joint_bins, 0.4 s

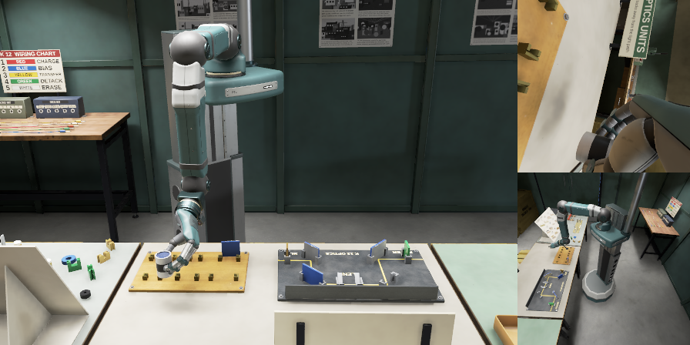R joints 47 82 99 -62 -64, 425 -430 102, -1 -79 -62, 100 -2 2, 33, tips 15 21 124, 21 69 126, 4 69 126. Torso joints 862. Base. Camera 1389 -855 728, -75 56 -35, 60 80 -2

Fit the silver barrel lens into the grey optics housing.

109 114 149 121 179 49 128 128 128 128 128 128 128 128 128 128 128 128 128
